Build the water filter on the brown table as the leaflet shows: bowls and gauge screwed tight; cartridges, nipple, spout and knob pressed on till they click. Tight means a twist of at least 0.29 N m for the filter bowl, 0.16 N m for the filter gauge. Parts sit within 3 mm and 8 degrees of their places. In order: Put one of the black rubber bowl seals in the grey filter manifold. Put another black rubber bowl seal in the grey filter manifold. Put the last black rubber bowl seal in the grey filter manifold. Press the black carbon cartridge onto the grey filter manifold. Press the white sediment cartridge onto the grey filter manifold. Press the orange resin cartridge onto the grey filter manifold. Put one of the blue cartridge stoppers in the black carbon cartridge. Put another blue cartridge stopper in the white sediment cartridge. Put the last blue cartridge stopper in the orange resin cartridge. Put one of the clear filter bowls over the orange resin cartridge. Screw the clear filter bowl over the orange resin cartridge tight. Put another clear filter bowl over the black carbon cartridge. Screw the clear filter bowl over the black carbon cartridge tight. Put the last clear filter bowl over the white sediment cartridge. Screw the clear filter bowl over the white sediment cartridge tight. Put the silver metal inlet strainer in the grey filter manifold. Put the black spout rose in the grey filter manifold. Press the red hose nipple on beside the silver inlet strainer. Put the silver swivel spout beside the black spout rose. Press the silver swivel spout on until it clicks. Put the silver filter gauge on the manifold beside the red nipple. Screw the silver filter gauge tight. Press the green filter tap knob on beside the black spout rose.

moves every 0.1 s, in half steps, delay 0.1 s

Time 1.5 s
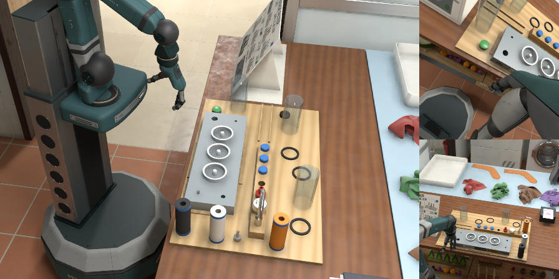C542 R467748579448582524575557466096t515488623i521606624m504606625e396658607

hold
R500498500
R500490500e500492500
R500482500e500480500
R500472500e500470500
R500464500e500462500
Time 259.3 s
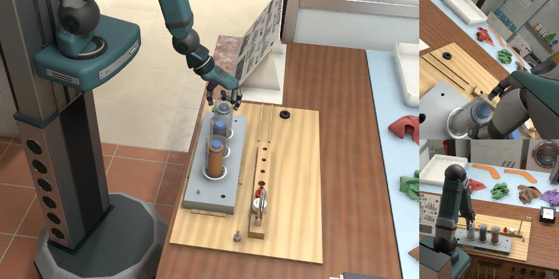C542 R515735547500600500598500478042t517507624i515583625m506544569e454600557

Rt498501500i501502500m500499505
Rt497501500
R500490500t498497500i501505500
R500472500
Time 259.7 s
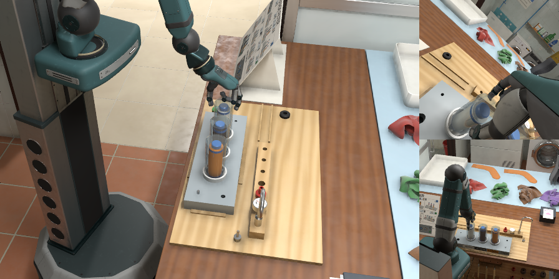C542 R515735547500600500598500478041t516508624i515585625m506543574e454600557

R500458500
R498454499
R498464499
R500482500
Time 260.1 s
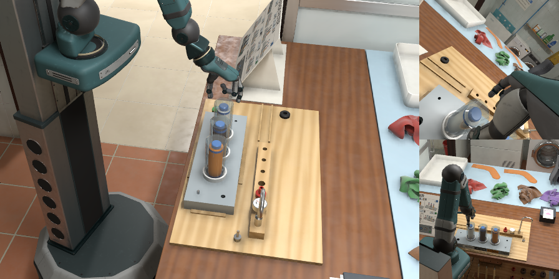C542 R515726547500600500598500478046t515505624i515589625m506543574e447596559

hold
hold
hold
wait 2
R499500502
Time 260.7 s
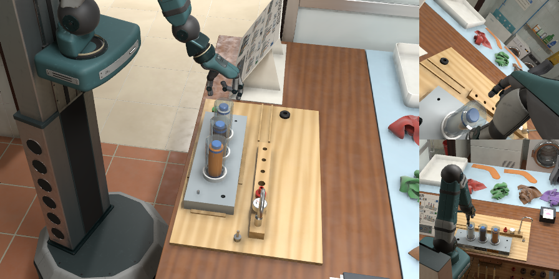C542 R515725547500600500598500478046t515505624i515589625m506543574e445595559

hold
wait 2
R499472497t500511500i500488500
R493444491500502500500t500512500i500487500
R477434468501512498500t500512500i500487500
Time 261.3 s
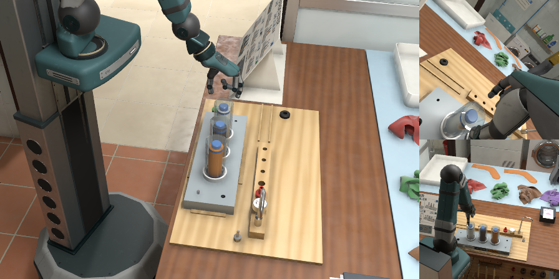C542 R515721547500600500597500478038t515510624i515583625m506543574e443594560

R463446441501522498500t500510500i500490500
R453478419501528498500t500508500i500496500
R447510409501532498500t500501500i500496500
R445532405501534498500t500503500
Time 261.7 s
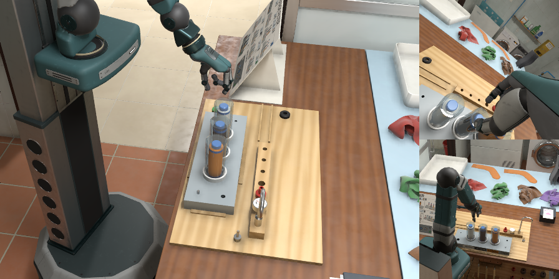C542 R507713535502600501593499463021t515522624i515572625m506543574e429590561

R444540402501536498500t500503499i500495499
R447542401499536497500t502516496i502484496m500500498
R453544398499534497500t500505499i500495499m499500500
R464546395499532497500t501513497i501488497m500500498
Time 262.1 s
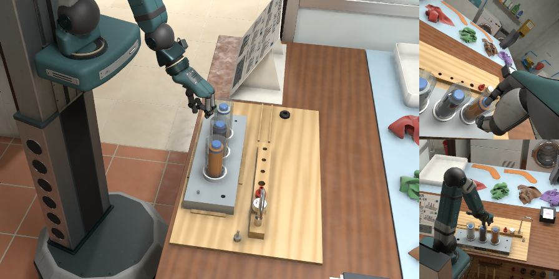C542 R496722514505600502579498439005t516532622i517560623m506543573e435593551

R475546393499530497500t499493502i498509502m500500502
R491548393498526496500
R507548393499522495500m500500502
R525548399499518495500i500504501
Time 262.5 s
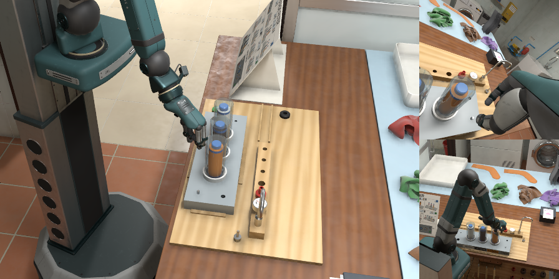C542 R494731496507600501567496426013t515527624i515567625m506543574e441598541

R539546402499514497500
R549544408499510497500
R558542413498506496500
R565542417499504495500
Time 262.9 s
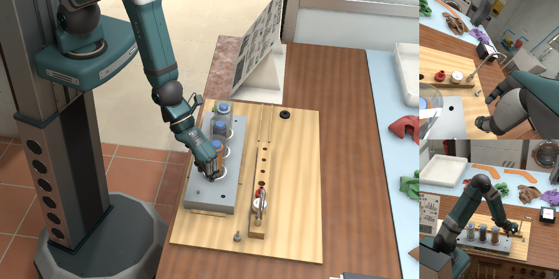C542 R504740477510600501560495421017t515525624i515569625m506543575e450609527

R568542419499504495500
R567546421499504495500
R561548427499504495500
R548550442
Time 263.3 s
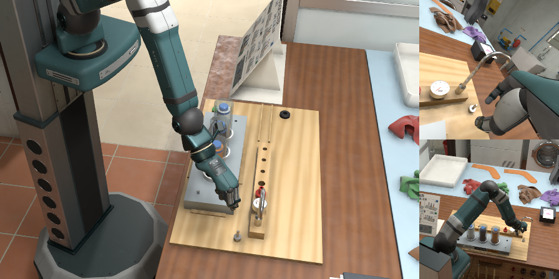C542 R518748460512599501558493419017t515525624i515569625m506543575e458622517

R534546462499502497500
R518530481
hold
hold
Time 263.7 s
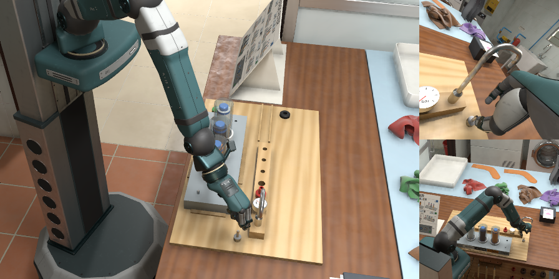C542 R524756453514599501557493418017t515525624i515569625m506543575e463634512

hold
R499520497t500505500i499495500
R498538496
R498546496498500499500t500505500i500495500
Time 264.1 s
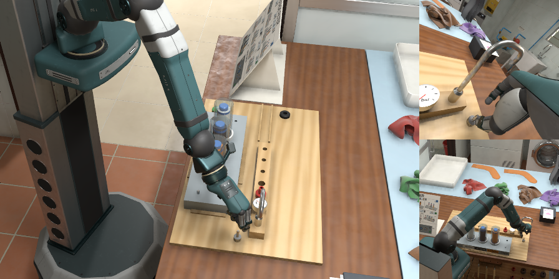C542 R524758453514599500557492418014t515527624i515567626m506543574e463635511

R499538497t500504500i501494500
R500524500t500503500i501494500
Rt500503500i500494500
R500500500t500504500i500494500
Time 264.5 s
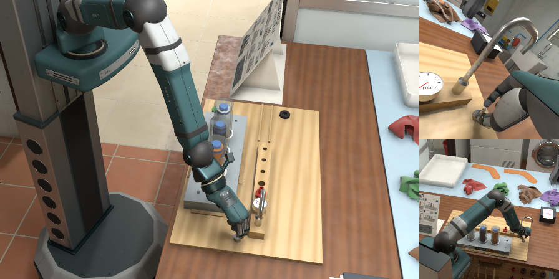C542 R523765453514599500557491418006t515531624i516561626m506543574e465641509

Rt500504500i501494500
Rt500504500i501494500
Rt500504500i501494499
Rt500501500i500497499
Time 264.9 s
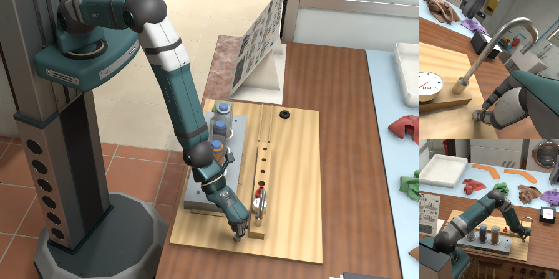C542 R523765453514599499557491418000t515535624i516555626m506543574e465641509

Rt501505498i501494497m500500499
Rt501509497i502491497m500500497
Rt501511496i502490496
Rm500500497
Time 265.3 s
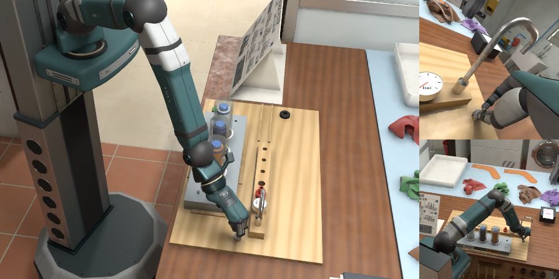C542 R523765453514599499557491418000t515536624i517553626m506543573e465641509

Ri501489496m500500497
R500496500t501508498i501491497m500500497
R497474501t501505499i501494499m500500497
R493448505t501504499i501495499m500500497
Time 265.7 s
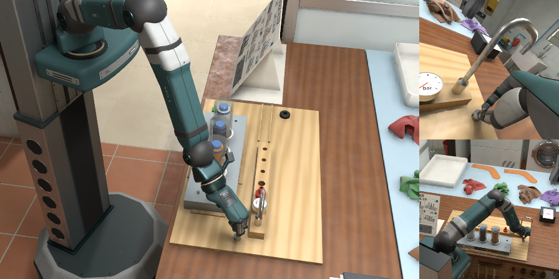C542 R523764453514599499557491418000t515536624i516553626m506543569e465641509

R485420510500502500500
R481402512i501494498m500501498
R479390516t500506499m500501499
R478390522t501507498
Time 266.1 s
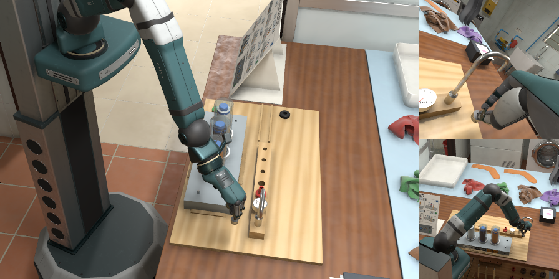C542 R520747455515599499556491418000t515535624i517553626m506544566e460628513

R481398540502498501500t501508497i501493497m500500499
R488408560502494501500t501509497i501492497m500500498
R494424582502490501500t501509497i501490496
R496438597502486501500t501510497m500501498
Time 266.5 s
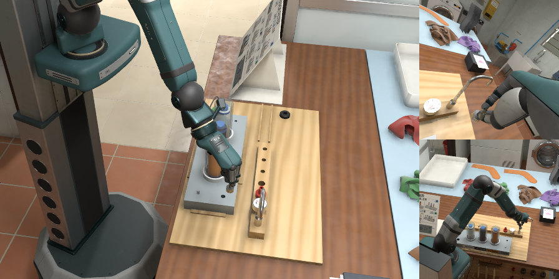C542 R517726464515599499558491419000t515536624i517553626m506544565e452611524

R498454606502484501500
R502462610502482501500
R507470615502480501500
R507476618502480501500
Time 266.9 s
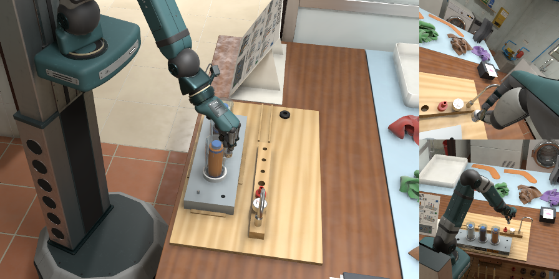C542 R516717486514599501567491426000t515536624i516553626m506545563e445600538

R506480620502478501500
R509484619502476501500
R511486620500476500500
R513488621500474500500
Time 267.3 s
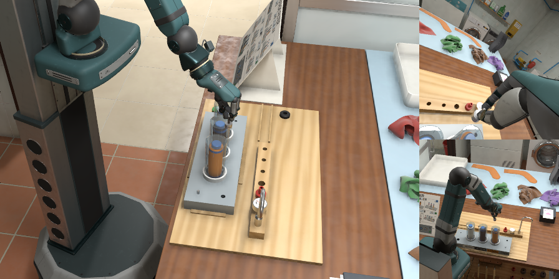C542 R517713509514599503578491438000t515536624i516553626m506545563e439595550

R512488623502472501500
R510490624502472501500
R510490624503472499500
R510490624503470499500
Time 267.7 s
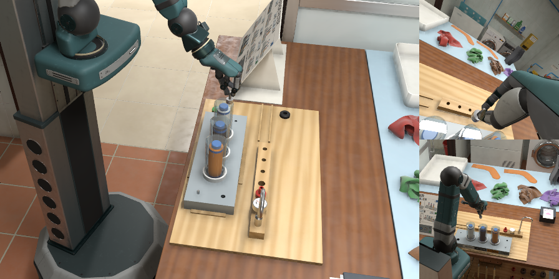C542 R518710533513599506588491454000t515536624i516553626m506545563e434592558

R510490624502470501500
R510492624502468501500
R510492624502468501500
R508498625503468499500
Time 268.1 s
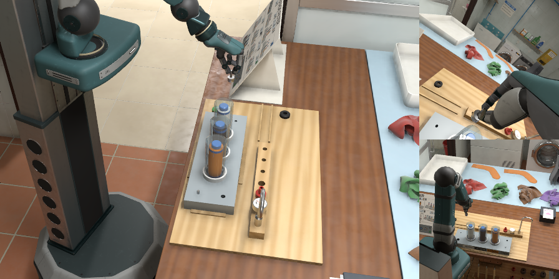C542 R520708557511599508596492474000t515536624i516553626m506545563e431591564

R501520617503472499500
R494546601503476499500
R484576558
R476598514
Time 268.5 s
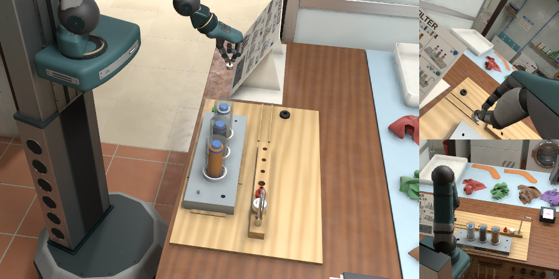C542 R520714577510599510599491492000t515536624i516553626m506545563e435591568

R471610486500504500500
R472610472500508500500t501507498i501493498
R471606467500510500500t501505499i501496499m500499501
R471602467500510500500m500499502
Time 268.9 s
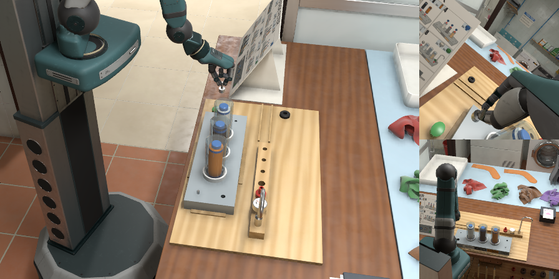C542 R514736574510599510599492488000t515536624i516553626m506545563e455600568

R475588471500508500500t501504499
R481568477500506500500m500500502
R490536485
R497512494
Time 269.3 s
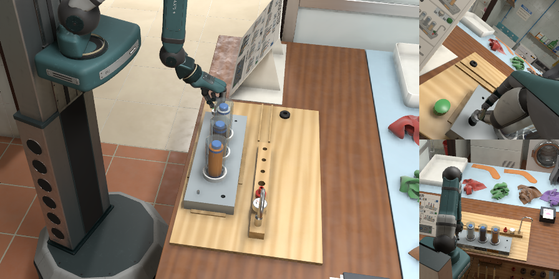C542 R509753569510599510598492483000t515536624i517554626m506544566e473614565

hold
hold
R500500500501502498500
R499504497
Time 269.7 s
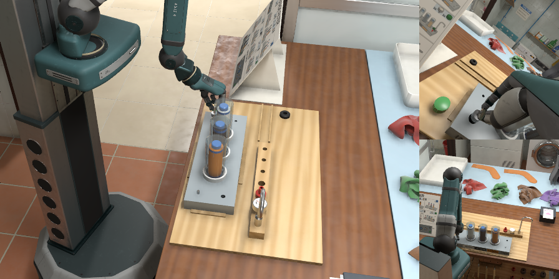C542 R510754568510599510598492483000t515536624i517554626m506545566e475616565

R501508498500502496500
R501510498
R500510500
R500510500
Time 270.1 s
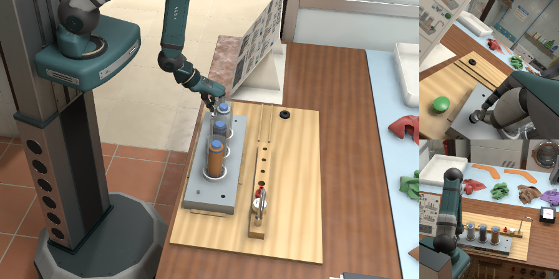C542 R510755568512599510598490482000t515536624i517554626m506545566e477618564

R500512500
R500512500
R500512500
R500512500
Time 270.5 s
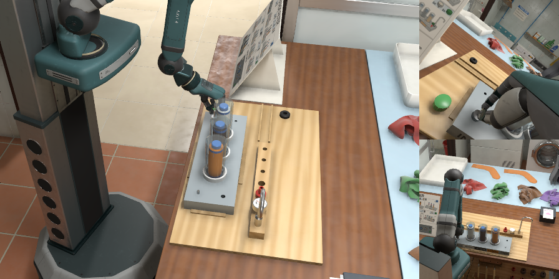C542 R510758568512599510598490482000t516536624i517554626m506545566e479621564

R500512500
R500512500
R500512500
R500512500
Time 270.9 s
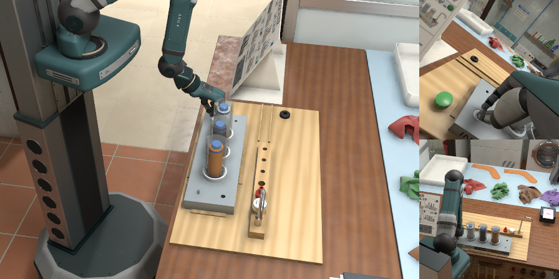C542 R510760568512599510598490482000t516536624i517554626m506545566e481623564

R500510500
R500506500
hold
hold
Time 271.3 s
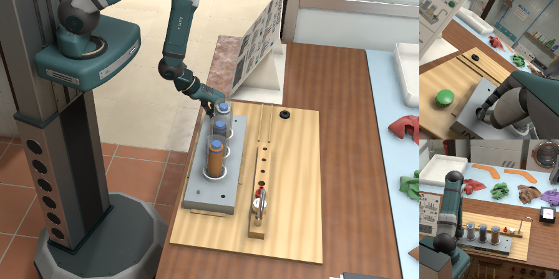C542 R510762568513599510598489482000t516536624i517554626m506545566e483626564

Rm500500501
R500498500t500502499i500498499
Rt500499500i500501500m500500499
R502494501t500497500i500503500m500500499
R512480503t500495500i500505500
R530466508501498503500t500486500i499516499m500499503
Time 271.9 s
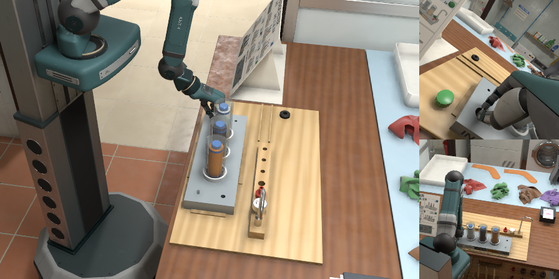C542 R510761568512599510598490482001t515534624i517555626m506545566e482625564

R560470517501496503500t500476500i499526499m500499505
R585484525500492504500i499525500m500501504
R602496527500492504500m500500505
R604500528500492504500
